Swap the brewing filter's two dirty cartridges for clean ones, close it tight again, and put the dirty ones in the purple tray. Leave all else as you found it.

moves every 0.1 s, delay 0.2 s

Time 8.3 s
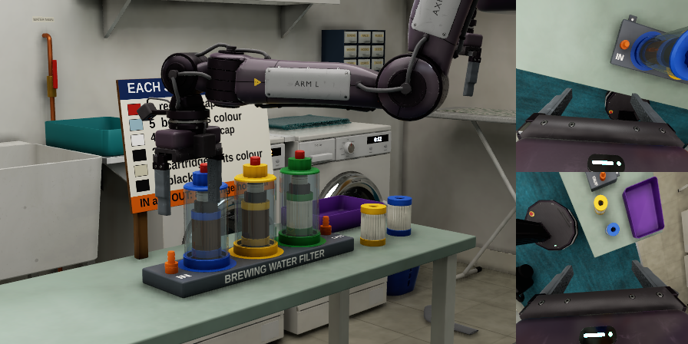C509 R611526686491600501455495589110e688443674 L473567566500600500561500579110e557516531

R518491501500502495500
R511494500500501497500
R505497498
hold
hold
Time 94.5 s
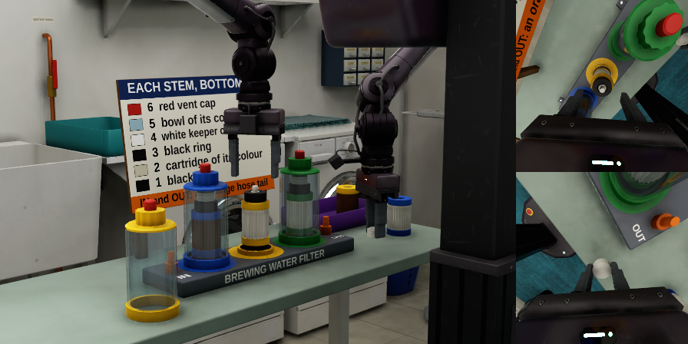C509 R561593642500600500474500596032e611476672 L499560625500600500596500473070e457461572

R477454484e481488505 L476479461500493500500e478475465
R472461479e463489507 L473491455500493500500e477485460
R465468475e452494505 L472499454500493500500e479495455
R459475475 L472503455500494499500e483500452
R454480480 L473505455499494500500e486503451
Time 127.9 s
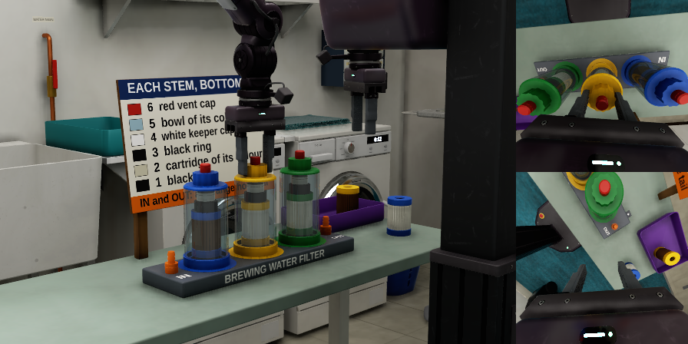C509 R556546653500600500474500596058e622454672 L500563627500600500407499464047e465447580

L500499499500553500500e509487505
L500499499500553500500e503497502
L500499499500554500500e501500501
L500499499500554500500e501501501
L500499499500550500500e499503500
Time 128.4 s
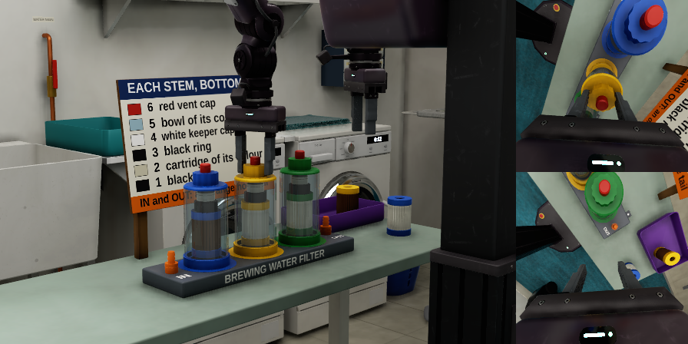C509 R556546653500600500474500596058e622453672 L500563627499600500421500561047e469442582

L500499499500538500500e499504500
L500499499500525500500
L500499499500520500500
L500499499500519500500e499502500
L500499499500519500500
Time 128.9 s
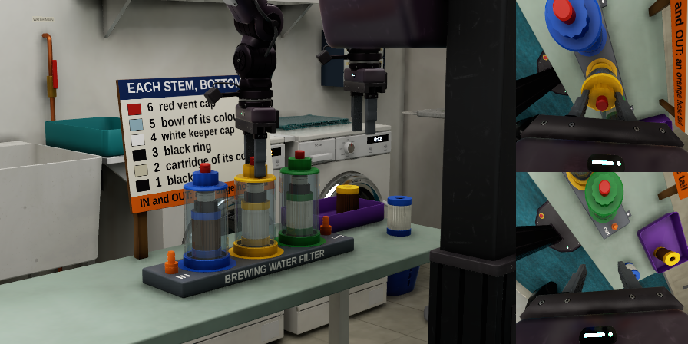C509 R556546653500600500474500596058e622453672 L500563627500600500475500597047e469442582

L500499498500520500500e501501501
L500499498500520500500
L501499499500520500500
L500499498500494500500
hold
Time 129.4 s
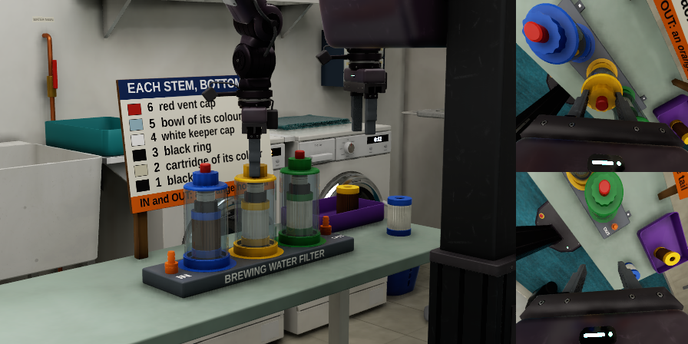C509 R556546653500600500474500596058e622453672 L500563627500600500507500600048e469442582

hold
hold
hold
L500499499500504500500
L500499499500510500500
L500499498500513500500
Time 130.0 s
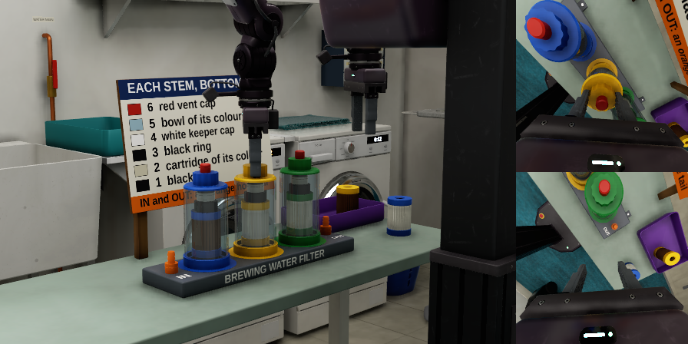C509 R556546653500600500474500596058e622453672 L500563627500600500497500600047e468442581

L500499498500513500500
L500499498500509500500
hold
hold
L500499498
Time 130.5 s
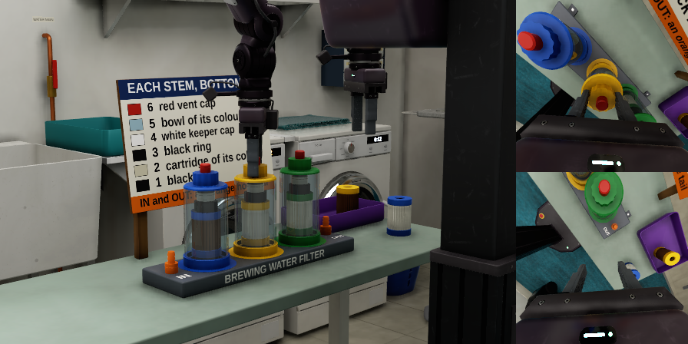C509 R556546653500600500474500596058e622453672 L500563627500600500513500599047e469441582

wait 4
L500499498500503500524
hold
hold
hold
L500499498
hold
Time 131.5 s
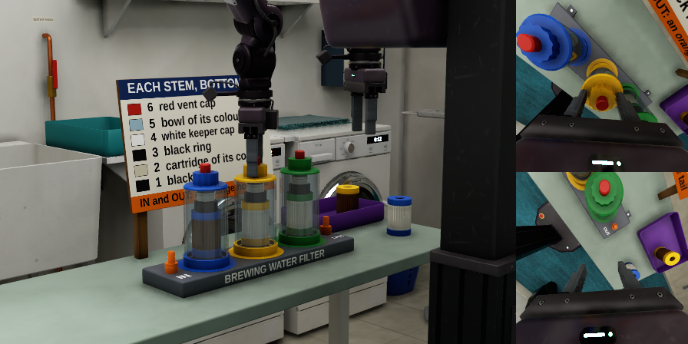C509 R556546653500600500474500596058e622453672 L500563627500600500515500599070e469441582

L500495499
L500487499
L500478498
L500471497
L494471493
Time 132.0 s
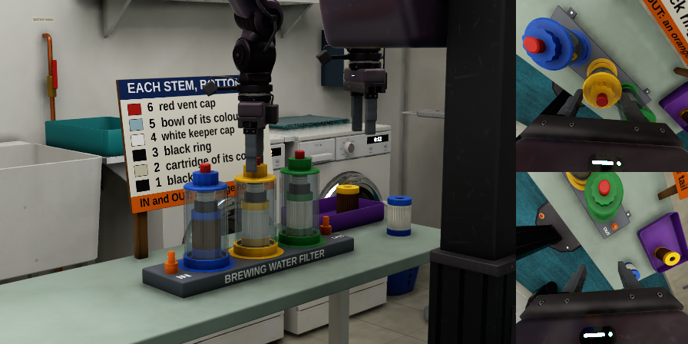C509 R556546653500600500474500596058e622453672 L500558627500600500516500599071e469437580

L486477485
L476486477
L468494470e473497469
L465499466e472502466
L466503466e476502467
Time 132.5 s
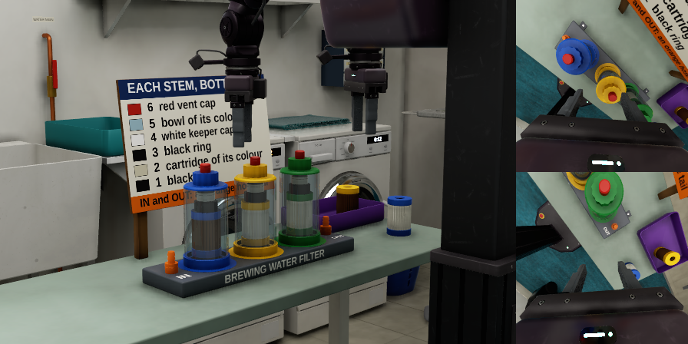C509 R556546653500600500474500596058e622453672 L490548618500600500516500599071e460429568

L472509472e479511473
L482517482e484518485
L491523490
L497526497
L500524499
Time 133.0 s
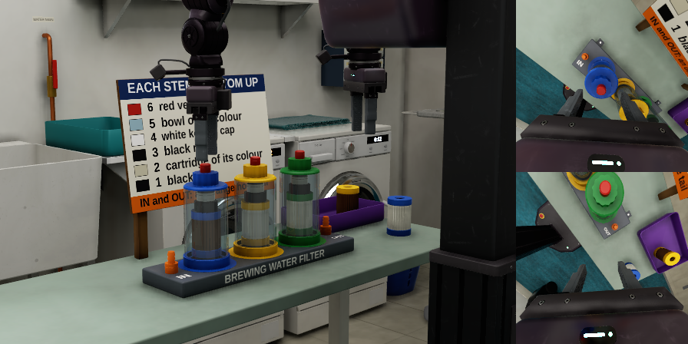C509 R556546653500600500474500596058e622453672 L477555605500600500516500599071e451435556

L501517499
L501509498
L500503498
hold
hold
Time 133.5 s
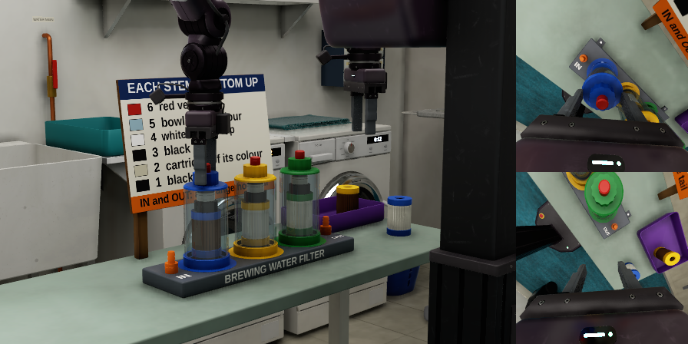C509 R556546653500600500474500596058e622453672 L477563605500600500516500599071e450441559

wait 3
L500499499
hold
hold
L500500499501500500460
L500500499501500500460
L500500499500500500460
hold
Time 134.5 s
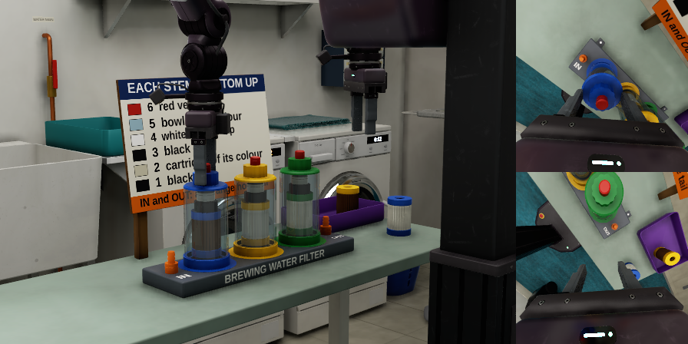C509 R556546653500600500474500596058e622453672 L477563606500600501516499599071e450441559

L501499499500500500460
L501499498500500500460
L501499499500500500490
L501499499500500500490
L501499499500488500490e495511495
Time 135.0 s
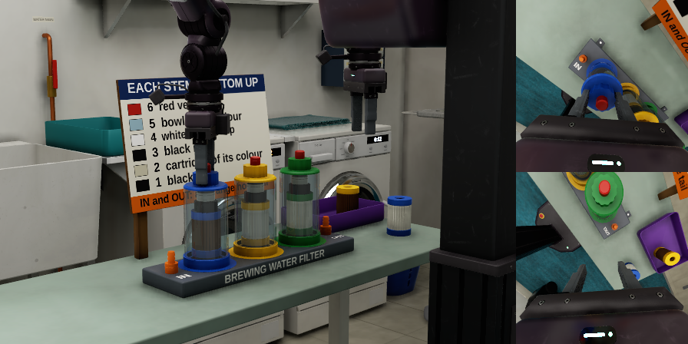C509 R556546653500600500474500596058e622453672 L477563606500600500516500599047e450441559

L501499499500466500500e488527486
L501499499500451500500e488530485
L501499499500446500500
L501499499500446499500
L501499499501447500500
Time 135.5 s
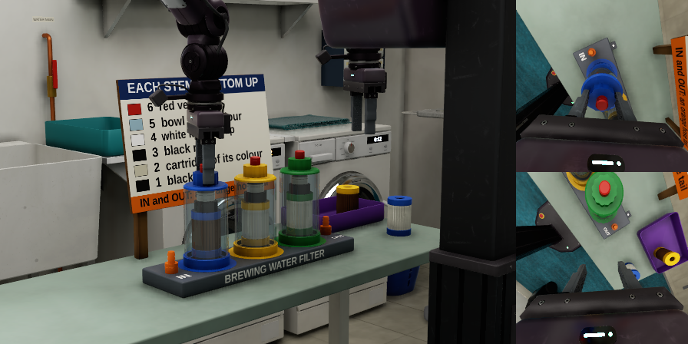C509 R555546653500600500474500596058e622453672 L477563606499600500453500588047e446451554

L501499499501447500500
L500499499501447500500
L500499499501447500500
L500499499501447500500e499510496
L500499499501448500500
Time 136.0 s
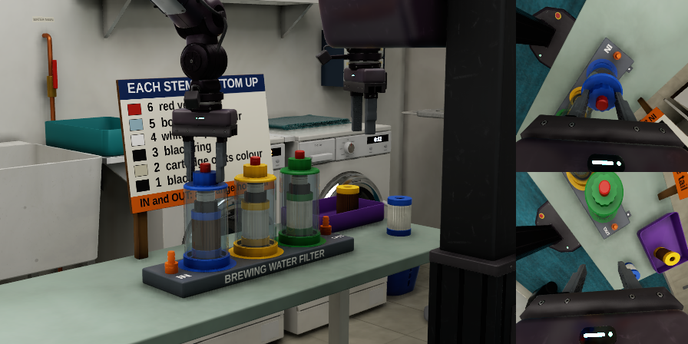C509 R556546653500600500474500596058e622453672 L477563606500600499400500507047e444459550

L500499499501448500500e500504499
L500499499501447500500
L500499499500447500500
L500499499500447500500
L500499499500447501500
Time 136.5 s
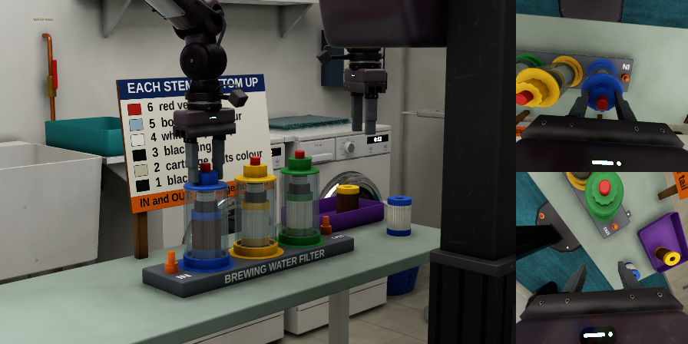C509 R556546653500600500474500596058e622453672 L477563606500600499441500419047e444463547

L500499499500447501500e500508498
L500499499500447500500
L500499499500447500500e501505500
L500499499500448500500e501498503
L500499499500448500500
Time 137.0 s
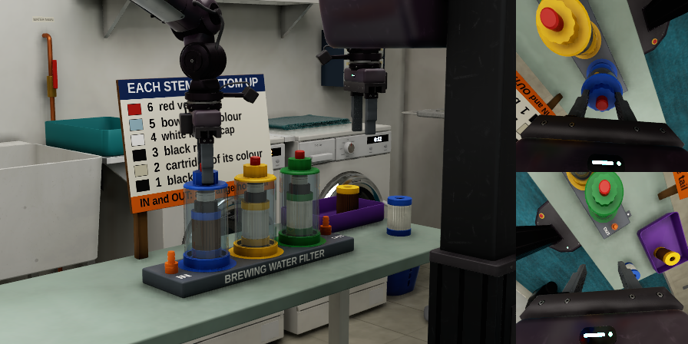C509 R556546653500600500474500596058e622453672 L477563606501600500537500407047e444468545

L500499499500447500500e501502502
L500499498500447500500e501499503
L500499498500447500500e500496502
L500499498499447500500
L500499498500447500500e501502502
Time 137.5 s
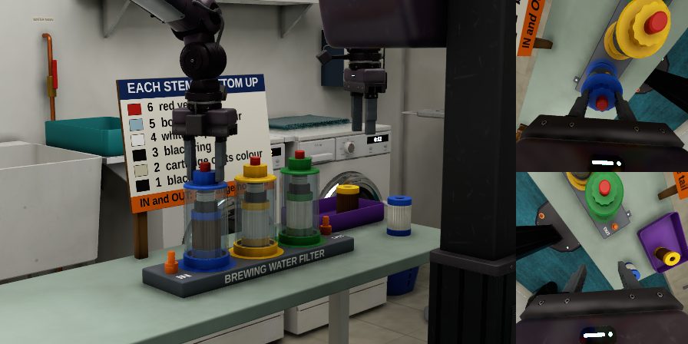C509 R556546653500600500474500596058e622453672 L477563606500600501598500482047e444467545

L500499498500447500500e500497502
L500499498500447500500
L500499498500460500500
L500499498500481499500
hold
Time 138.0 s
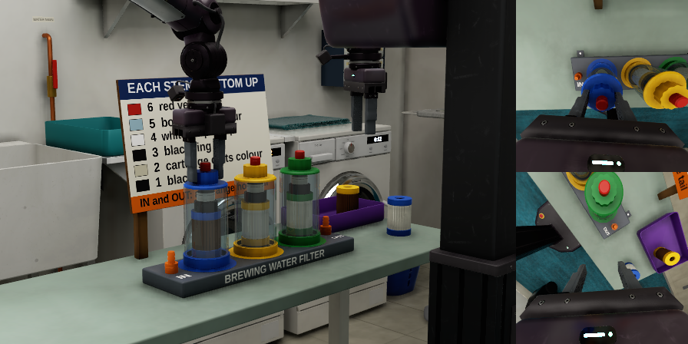C509 R556546653500600500474500596058e622453672 L477563606500600500573500569047e444469545

hold
L501499499500500500520
hold
hold
hold
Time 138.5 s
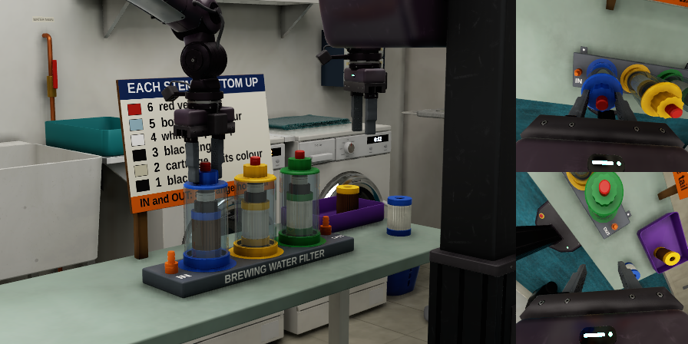C509 R556546653500600500474500596058e622453672 L477563606500600500569500572047e444469545

hold
hold
L500499498500504500500
L500499498500522500500e500492504
L500500499500541500500
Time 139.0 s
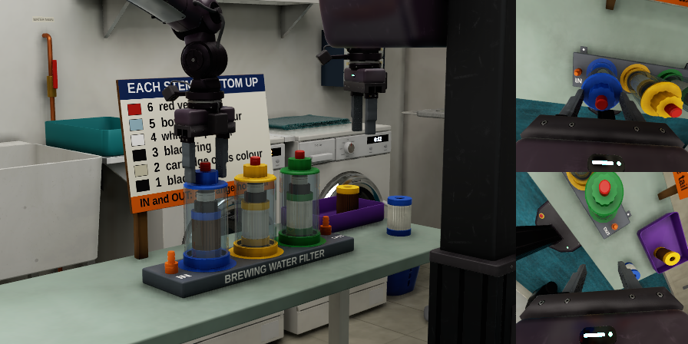C509 R556546653500600500474500596058e622453672 L477562606500600500571500570067e444469545

L500499500500550500500
L500499499500552500500
L500500498500552500500e500489504
L500499498500551500500
L501499499500551500500
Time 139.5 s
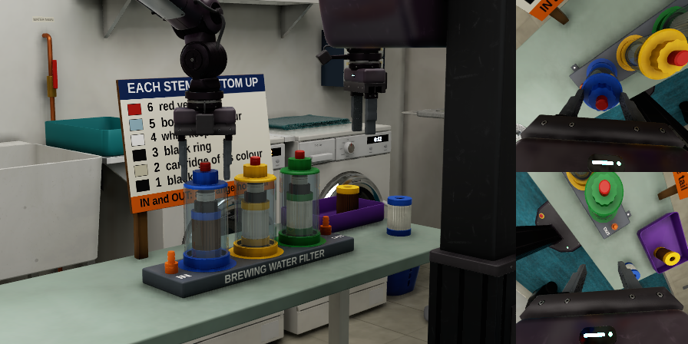C509 R556546653500600500474500596058e622453672 L477563606500600500599500488067e444463547

L501500499500551500500e502491507
L500500499500551500500
L500499499500552500500
L500499499500552500500e502486507
L500499498500551500500
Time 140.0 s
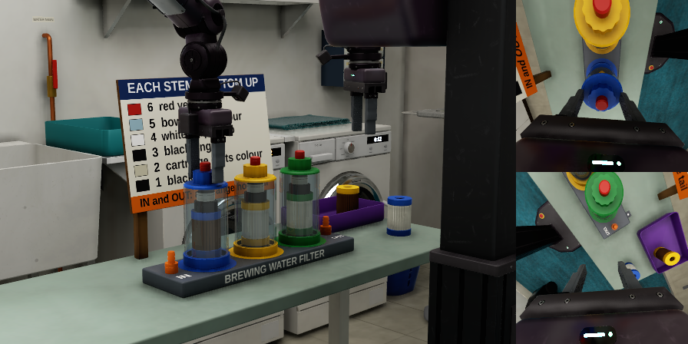C509 R556546653500600500474500596058e622453672 L477562606500600500545500411067e444458550

L500499499500551500500
L500500499500551500500
L500500498500552500500e503487506
L501499498501552500500e503491505
L500499499501551500500e502497503
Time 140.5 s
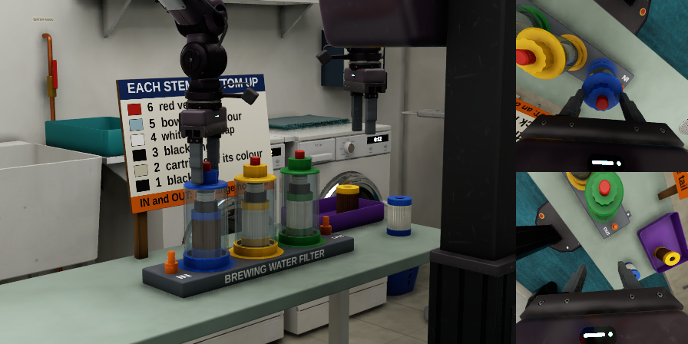C509 R556546653500600500474500596058e622453672 L477563606500600499450499413067e446451553

L500499499500551500500e499502499
L500499499500552500500
L500500499500552500500e501498502
L500500499500551500500e500502500
L500499499500551500500
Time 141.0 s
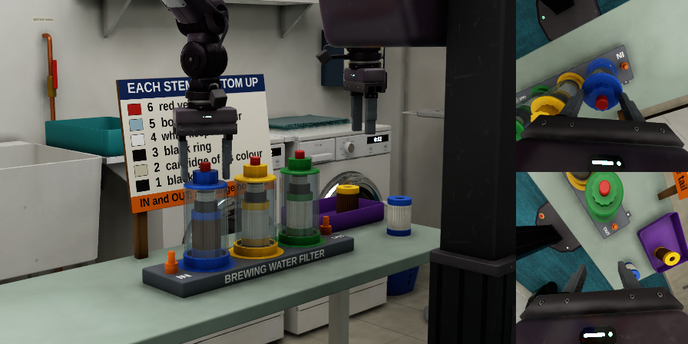C509 R556546653500600500474500596058e622453672 L477563606500600500400500494067e446450554

L500499498500552500500e499501499
L501499498500548500500
L500500498500529500500
L500499499500510500500
hold
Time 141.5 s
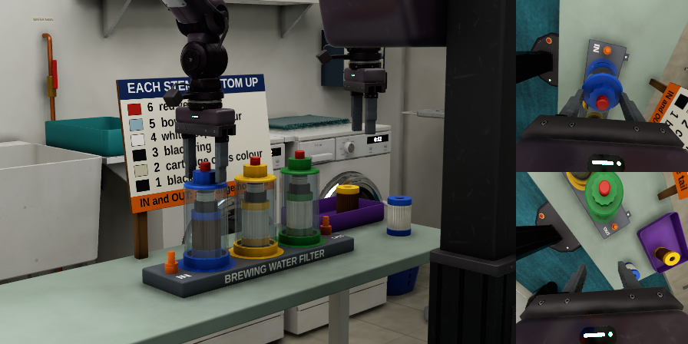C509 R556546653500600500474500596058e622453672 L477562606499600500429500571067e446449554

hold
L500500499500500500460
L500500499500500500460
L500500498500500500460
hold
L500499499500500500460
L501499499501500500460
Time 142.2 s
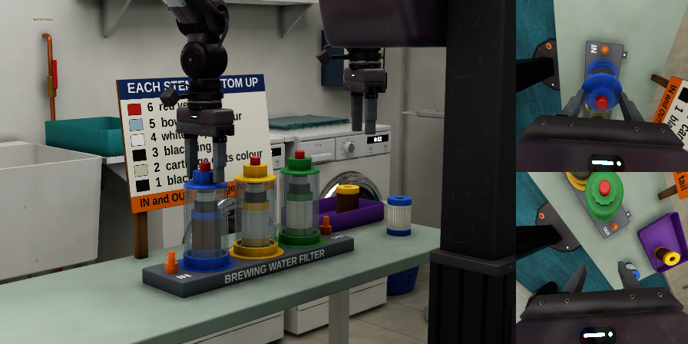C509 R556546653500600500474500596058e622453672 L477563606500600500430500572050e446449554

L500499499501496500490
L500499499500477500490
L500499499500458500490
L500499499501450500500
L500499499500448500500
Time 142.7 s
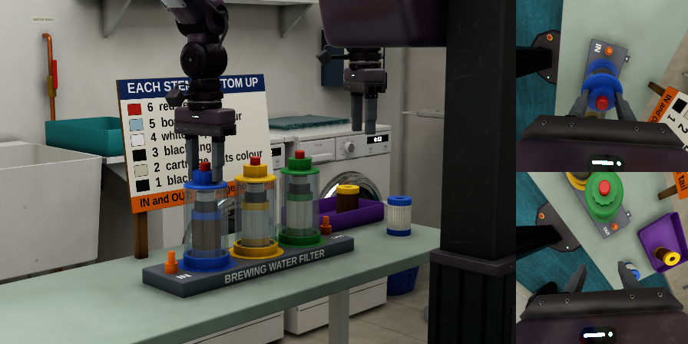C509 R556546653500600500474500596058e622453672 L477562606500600500411500545047e446452553

L500499499500448500500
L500499499500448500500e498510496
L500499499500448500500
L500499499500448500500
L500499499500448500500
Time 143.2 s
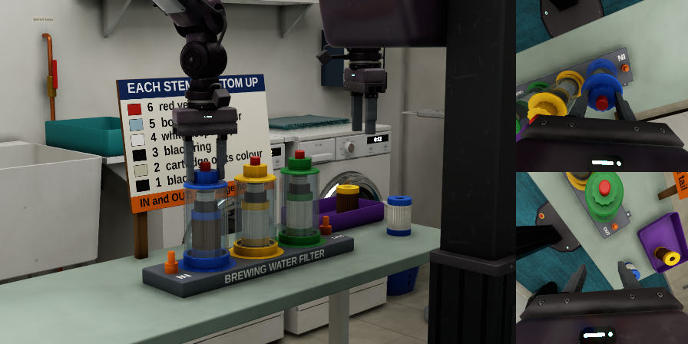C509 R556546653500600500474500596058e622453672 L477562606500600499414500449047e444459549

L500499499500448500500e500509498
L500499499500448500500
L500499499500448500500
L500499499500448500500
L500499499500448500500
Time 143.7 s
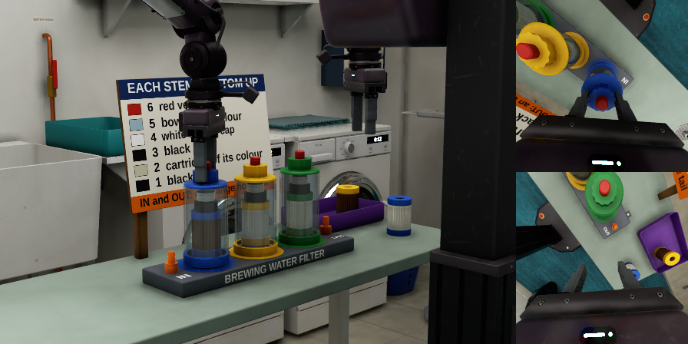C509 R556546653500600500474500596058e622453672 L477562606500600500496500400047e444465546

L500499499500448500500e500504499
L500499499500448500500e500497502
L500499499500448500500
L500499499500448500500e500501500
L500499498500448500500e500494503
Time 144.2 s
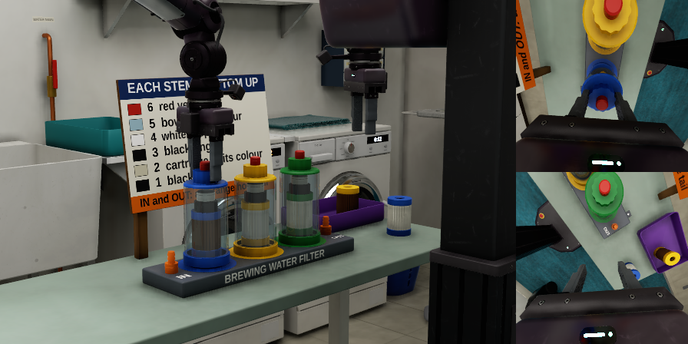C509 R556546653500600500474500596058e622453672 L477562606500600500582500443047e444467545

L500499498500448500500
L500499498500448500500e501503501
L500499498500448500500e501499503
L500499498500448500500
L500499498500452500500e501506500
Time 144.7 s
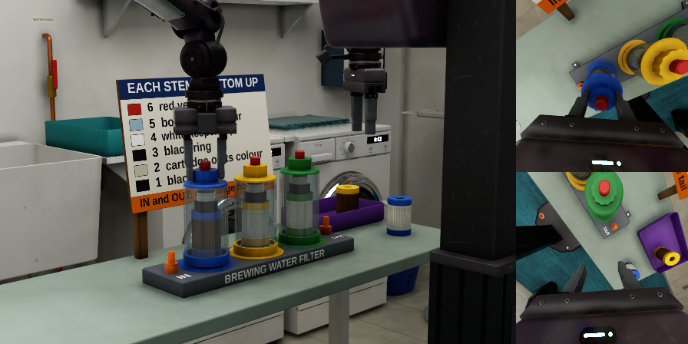C509 R556546653500600500474500596058e622453672 L477562606500600500593500538047e444467545

L500499499500470499500
hold
hold
hold
L501499499500500500519
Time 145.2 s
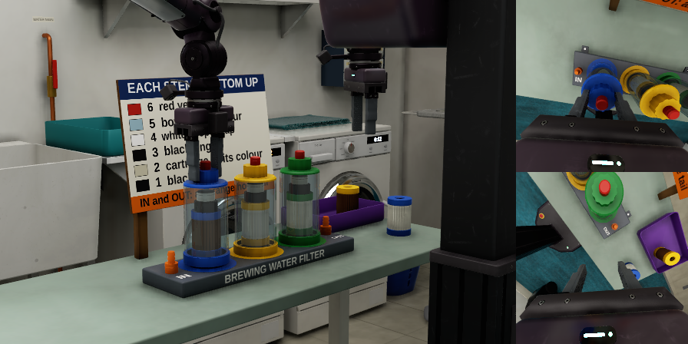C509 R556546653500600500474500596058e622453672 L477562606500600500566500575047e444468545

hold
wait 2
L500499498
hold
L500500498500504500500
L500500499500522500500
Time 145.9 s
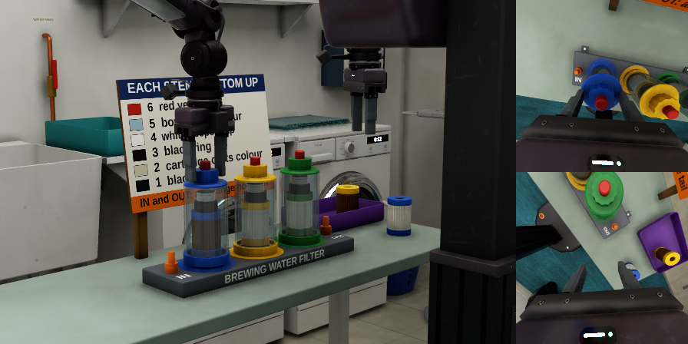C509 R556546653500600500474500596058e622453672 L477562606500600500566500575066e444468545

L501499499500541500500
L501499499500549500500e500489505
L500500499500551500500
L500499499500552500500
L500499499500551500500e501489506
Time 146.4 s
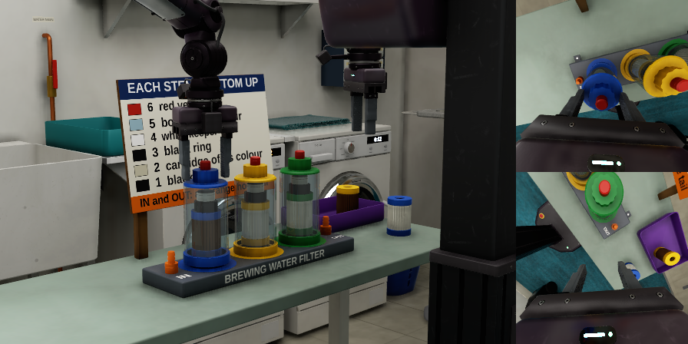C509 R556546653500600500474500596058e622453672 L477562606500600500597500523066e444464546

L500500498500551500500
L500499498500552500500
L501499499500551500500
L501499499500551500500e502488508
L500499498500551500500
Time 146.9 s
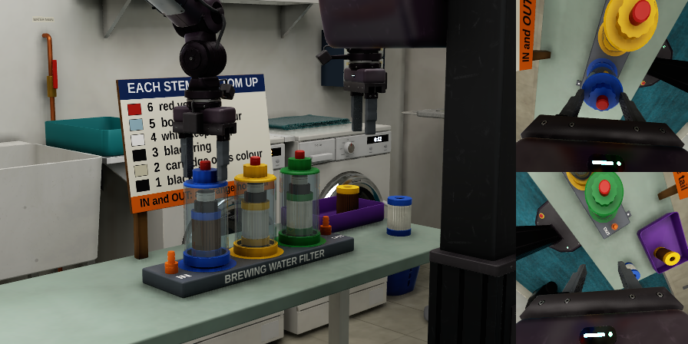C509 R556546653500600500474500596058e622453672 L477562606500600500573500431066e444459549

L500499498500552500500
L501500499500551500500e503490507
L500500499500551500500
L500499499500551500500e504487508
L500499499501551500500
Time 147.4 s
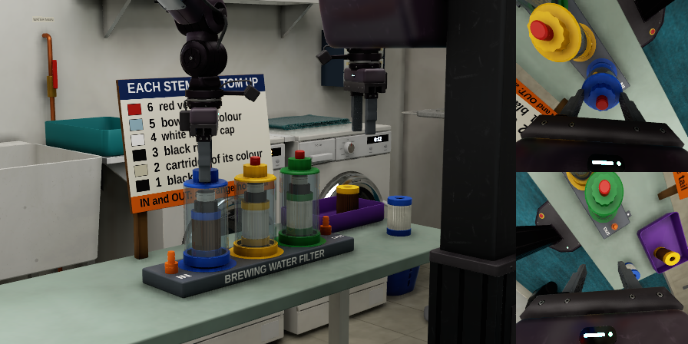C509 R556546653500600500474500596058e622454672 L477562606500600499483499401066e445453552

L500500498500552500500e501496502
L500500498500552500500
L500499499500551500500e499501499
L500499499500551500500
L500500498500551500500e499504499
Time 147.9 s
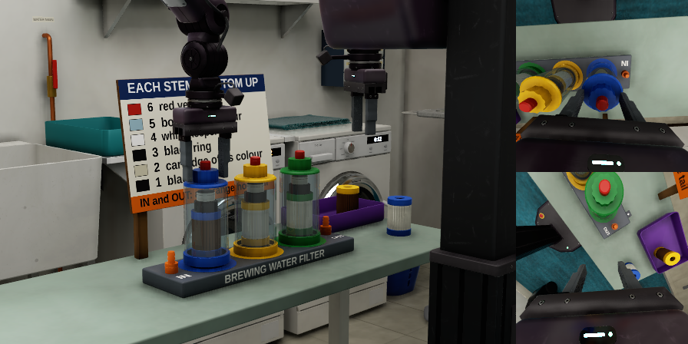C509 R556546653500600500474500596058e622453672 L477562606499600500408499460066e446450553

L500499499500551500500
L500500498500551500500e501500502
L500499499500548500500e499501499
L501499499500530499500
L500499499
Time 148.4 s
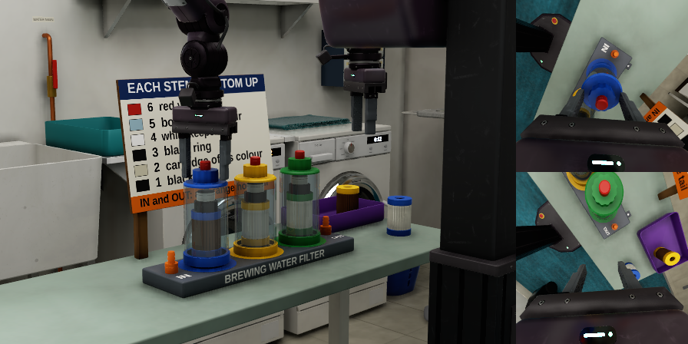C509 R556546653500600500474500596058e622453672 L477562606499600500415500553066e446450553

hold
hold
L500499499500500500460
L500500499500500500460
L500500499500500501460
hold
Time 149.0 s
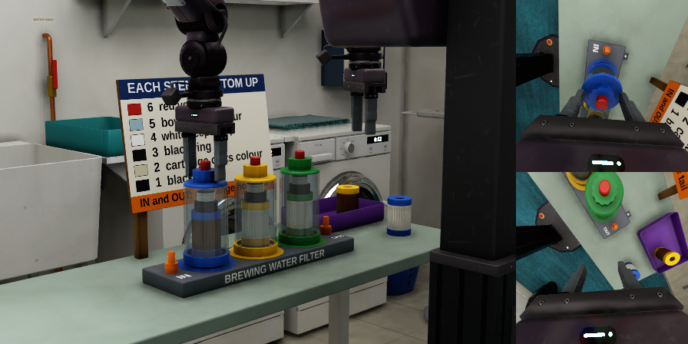C509 R556546653500600500474500596058e622453672 L477562606500600500426500567066e446450553

hold
L501499498501500500460
L500499499501500500490
L500499499501500500490
L500499499501496500490
L500499499501478500500
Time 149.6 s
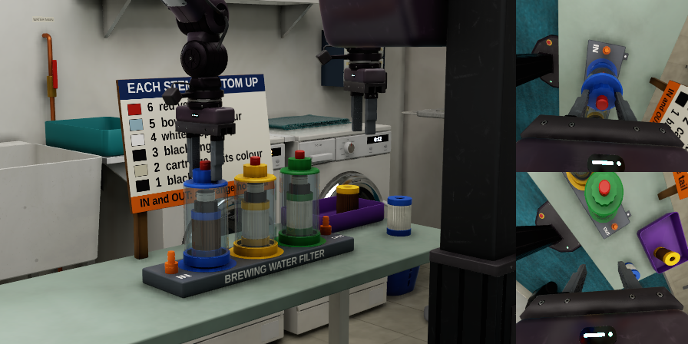C509 R556546653500600500474500596058e622453672 L477562606500600500426500567047e446450554

L500499499501459500500
L500499499501450500500
L500499499501448500500e498511495
L500499499501449500500
L500499499500449500500
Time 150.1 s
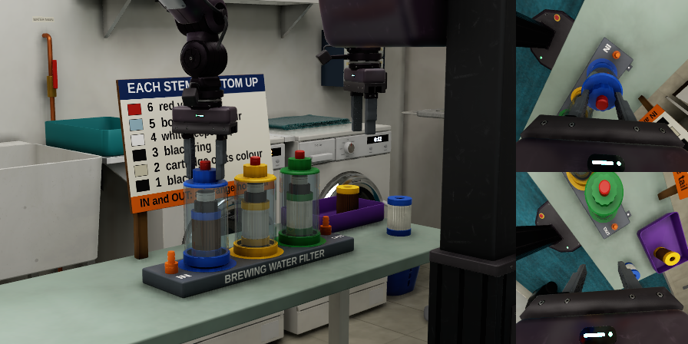C509 R556546653500600500474500596058e622453672 L477562606500600499401500511047e445455551

L500499499500449500500
L500499499500448500500
L500499499500448500500e499507497
L500499499500449500500
L500499499500449500500
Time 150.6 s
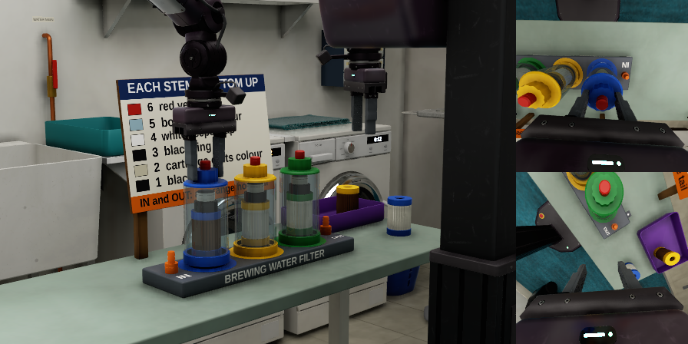C509 R556546653500600500474500596058e622453672 L477562606500600500436500423047e444461548

L500499499500449500500
L500499499500448500500
L500499499500448500500
L500499499500449500500e501500502
L500499499500449500500e501495504
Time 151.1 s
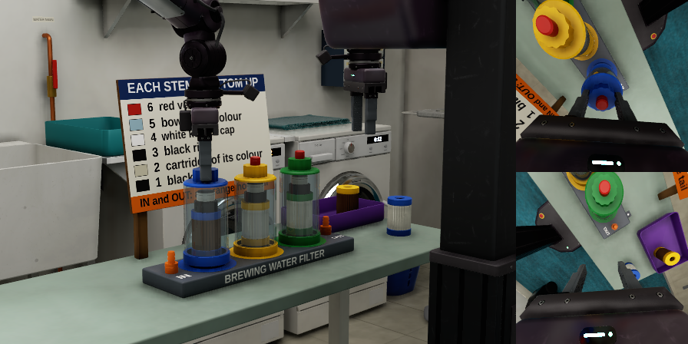C509 R556546653500600500474500596058e622453672 L477562606500600500529500404047e443467545

L500499499500449500500
L500499499500448500500e500502500
L500499499500448500500e500497502
L500499499500449500500
L500499499500449500500e500499501
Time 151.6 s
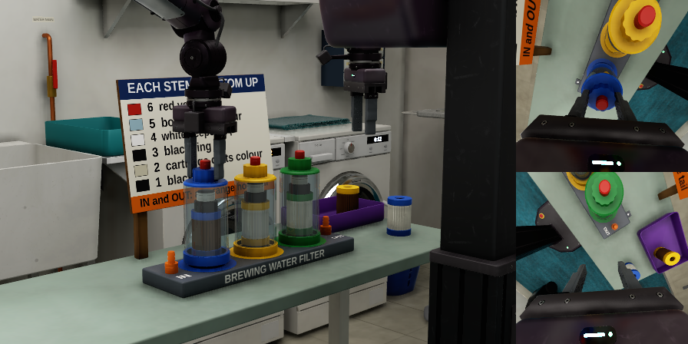C509 R556546653500600500474500596058e622453672 L477562606500600500596500471047e443466545

L500499499500448500500e500497502
L500499499500449500500
L500499499500452500500
L500499499500470499500
hold
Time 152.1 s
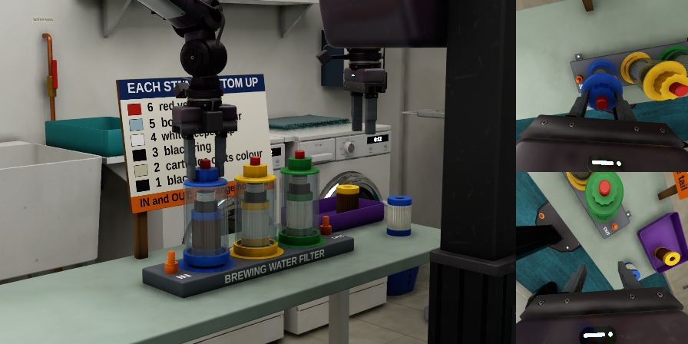C509 R556546653500600500474500596058e622453672 L477561606500600500578500563047e444468545

hold
L500499499500500500500
Le500497502
hold
hold
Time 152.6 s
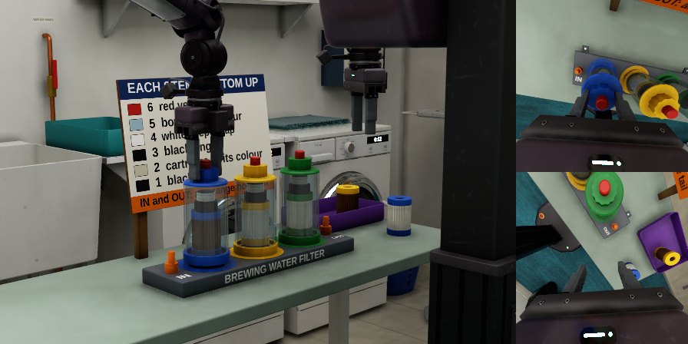C509 R556546653500600500474500596058e622453672 L477561606500600500565500576047e444468545

L500499499500500500519
hold
hold
hold
hold
hold
